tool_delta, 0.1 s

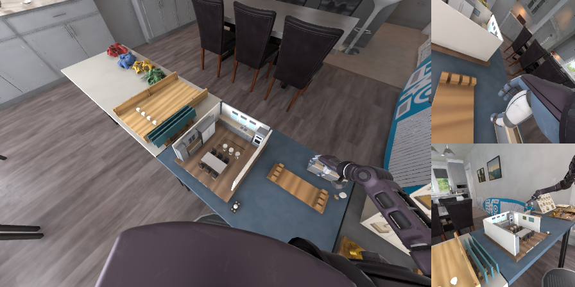R 437 592 241, 1 100 4, -22 -3 97, 36, tips 13 16 105, 20 64 106, 5 64 105, -9 34 55, -18 33 50. Base. Head 10 58. Camera 733, 0 85 53, 100 0 0

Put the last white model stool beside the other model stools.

R454459514502500516499t500500500i500500500m500500500r500500500l499500499 B500500500 E499500
